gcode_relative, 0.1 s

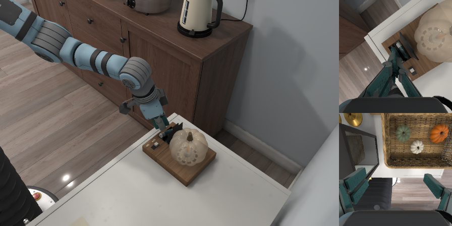R 552 -212 276, 0 0 -100, 0 -100 0, 120. L 433 524 71, 13 30 -95, 83 -56 -7, 0. Camera 803 109 699, -44 54 -72, 74 67 5

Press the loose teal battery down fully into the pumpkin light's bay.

T2 G91 G1 X1.8 Y-5.0 Z-0.4 A3.9 B5.2 C-8.0 S0.4
